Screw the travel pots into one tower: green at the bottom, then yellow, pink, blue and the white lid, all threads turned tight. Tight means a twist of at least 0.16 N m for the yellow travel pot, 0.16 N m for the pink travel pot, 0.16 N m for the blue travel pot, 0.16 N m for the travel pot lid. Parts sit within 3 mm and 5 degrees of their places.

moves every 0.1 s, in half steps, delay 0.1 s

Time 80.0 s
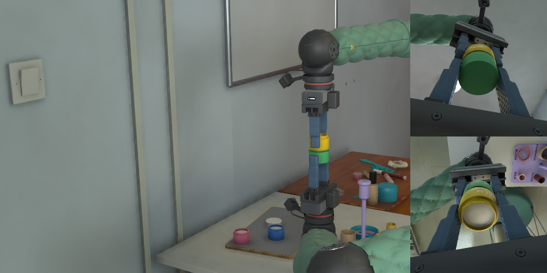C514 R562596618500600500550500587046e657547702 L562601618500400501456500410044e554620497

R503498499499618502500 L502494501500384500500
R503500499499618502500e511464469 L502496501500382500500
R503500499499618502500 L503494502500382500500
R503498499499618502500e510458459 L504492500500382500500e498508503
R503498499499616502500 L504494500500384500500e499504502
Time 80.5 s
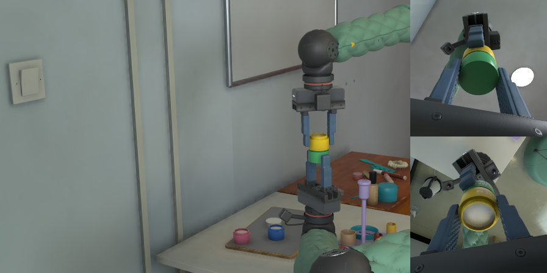C514 R562596618500600500600500501046e662535696 L561600618500400500553500415044e554622497

R503498499502616501500 L504494500500384500500
R503500499502618501500e508462447 L504496500502382501500e500508504
R503500499500618500500 L503496499499380502500
R503498499499616502500e511462442 L504494500499384502500
R503498499500616500500 L504494500499384502500e501510503
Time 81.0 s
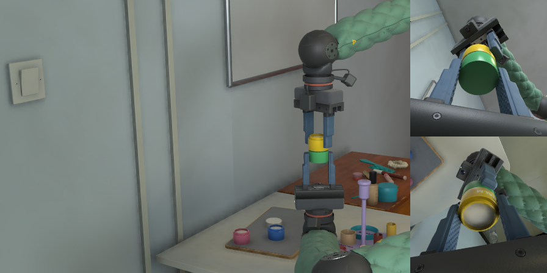C514 R561596618500600499553500415046e668521685 L561600617499400501600499502044e554623496

R503498499500618500500 L504494500502382501500
R503498499500614500500 L504496500501386503500e499508506
R503500502500606500500 L504496500499394502500
R503498502500600500500 L504494500500400500500e499504506
R503498502500598500500e492496463 L504494500500402500500
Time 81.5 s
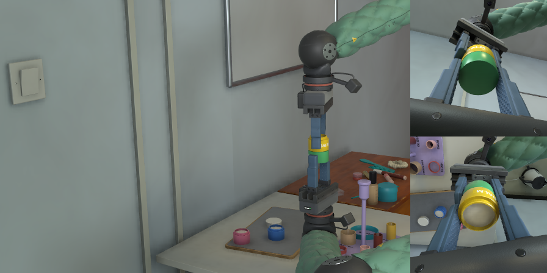C514 R561597618500600499458500409046e675510669 L562600617500400501553500585044e555625496

R502498501502598501500e484510488 L504494500502402501500
R502500501500594500500e480516502 L504496500501404503500
R502500504499592502500e477524516 L504496500500408500500
R502498501499582502500e480520511 L505494499500418500500
R503498502499560502500e480516502 L505494499502440501500
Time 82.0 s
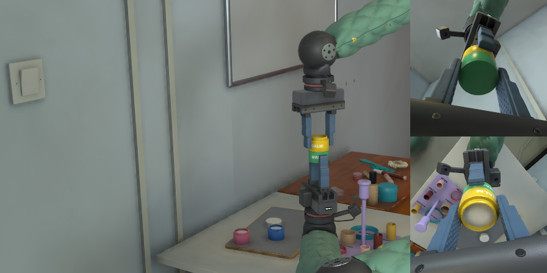C514 R562597618500600500404500471046e675508666 L562600618499400501472501596044e555626496

R503496499502538501500e482514499 L504494498502460501500
R503498499501520503500
hold
hold
hold
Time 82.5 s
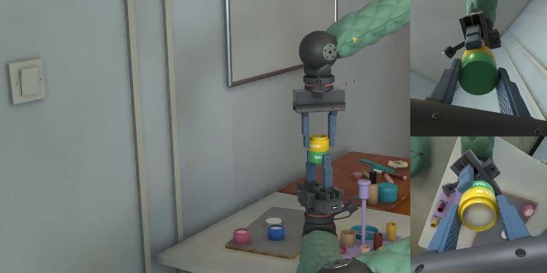C514 R562597618500600500400500494046e675509667 L562600618500400500451500587044e555626495

R502498501500502500516
hold
hold
hold
R504488500500496500500
R504470500500490500500
